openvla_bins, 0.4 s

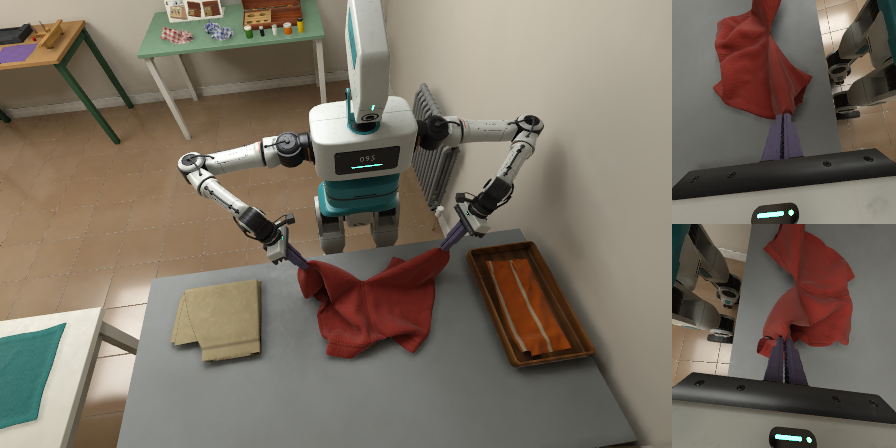R -110 137 1101, 49 57 66, 9 72 -69, 4. L 375 75 1118, -38 68 63, -15 -72 68, 2. Base. Camera 1143, -4 -57 -82

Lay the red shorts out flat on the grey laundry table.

125 121 168 142 126 123 2 126 121 167 141 125 133 0 128 128 128
